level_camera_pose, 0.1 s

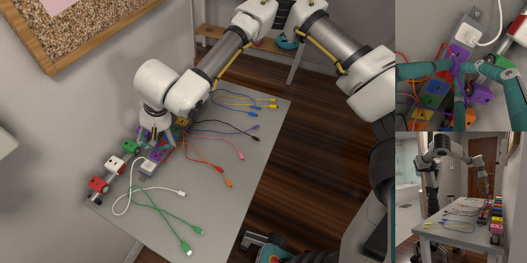R -163 569 396, -23 96 12, -84 -26 47, 6, tips 0 -19 198, 2 -2 200, -5 0 200. Base. Camera 681, -3 79 62, 100 4 0
R459642349477596512416474547006t500500500i500500500m500500500 B500500500

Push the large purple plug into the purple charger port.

R456645353482598510414479547021t500512497i477490489m523490490
